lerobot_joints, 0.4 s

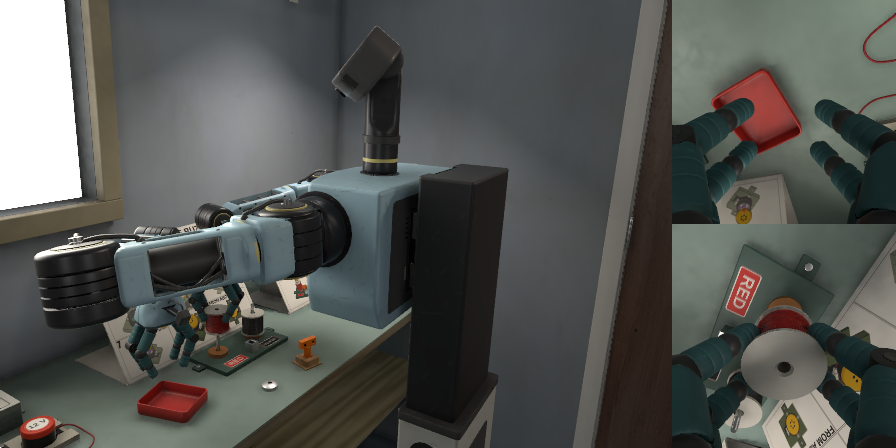R joints 83 15 -94 88 -97 84 -133, 452 6 115, 0 0 -100, 89 46 0, 33, tips 19 -25 130, 19 24 130, -19 26 131, -19 -25 130. L joints 85 73 -97 133 -99 83 137, 351 244 130, 0 0 -100, 23 97 0, 42, tips 18 29 131, 19 -29 131, -19 -29 131, -19 29 131. Torso joints 719. Base. Camera -380 835 622, 51 -82 -24, -84 -53 3
{"right_j1.pos": 83.0, "right_j2.pos": 14.7, "right_j3.pos": -94.3, "right_j4.pos": 88.4, "right_j5.pos": -96.8, "right_j6.pos": 83.6, "right_j7.pos": -133.3, "right_grip.pos": 30, "right_thumb_x.pos": 18.8, "right_thumb_y.pos": -24.9, "right_thumb_z.pos": 130.1, "right_index_x.pos": 18.6, "right_index_y.pos": 24.4, "right_index_z.pos": 130.2, "right_middle_x.pos": -18.6, "right_middle_y.pos": 26.3, "right_middle_z.pos": 130.6, "right_ring_x.pos": -18.6, "right_ring_y.pos": -25.4, "right_ring_z.pos": 130.4, "left_j1.pos": 85.4, "left_j2.pos": 73.4, "left_j3.pos": -97.0, "left_j4.pos": 133.0, "left_j5.pos": -99.0, "left_j6.pos": 82.6, "left_j7.pos": 137.0, "left_grip.pos": 38, "left_thumb_x.pos": 18.2, "left_thumb_y.pos": 29.4, "left_thumb_z.pos": 130.8, "left_index_x.pos": 18.6, "left_index_y.pos": -28.9, "left_index_z.pos": 131.1, "left_middle_x.pos": -18.6, "left_middle_y.pos": -29.1, "left_middle_z.pos": 131.2, "left_ring_x.pos": -18.6, "left_ring_y.pos": 29.1, "left_ring_z.pos": 131.3, "t1.pos": 719.4, "forward.pos": 0.0, "left.pos": 0.0, "turn_left.pos": 0.0}

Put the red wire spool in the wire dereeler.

{"right_j1.pos": 78.6, "right_j2.pos": 13.5, "right_j3.pos": -97.7, "right_j4.pos": 85.2, "right_j5.pos": -100.6, "right_j6.pos": 78.7, "right_j7.pos": -134.2, "right_grip.pos": 16, "right_thumb_x.pos": 18.6, "right_thumb_y.pos": -14.7, "right_thumb_z.pos": 127.9, "right_index_x.pos": 19.1, "right_index_y.pos": 9.7, "right_index_z.pos": 125.8, "right_middle_x.pos": -17.6, "right_middle_y.pos": 7.2, "right_middle_z.pos": 124.6, "right_ring_x.pos": -17.6, "right_ring_y.pos": -8.7, "right_ring_z.pos": 125.6, "left_j1.pos": 85.4, "left_j2.pos": 73.3, "left_j3.pos": -97.0, "left_j4.pos": 133.1, "left_j5.pos": -99.0, "left_j6.pos": 82.6, "left_j7.pos": 137.1, "left_grip.pos": 38, "left_thumb_x.pos": 18.3, "left_thumb_y.pos": 29.5, "left_thumb_z.pos": 130.7, "left_index_x.pos": 18.6, "left_index_y.pos": -29.3, "left_index_z.pos": 131.1, "left_middle_x.pos": -18.6, "left_middle_y.pos": -29.4, "left_middle_z.pos": 131.2, "left_ring_x.pos": -18.6, "left_ring_y.pos": 29.5, "left_ring_z.pos": 131.3, "t1.pos": 719.5, "forward.pos": 0.0, "left.pos": -0.1, "turn_left.pos": 0.0}
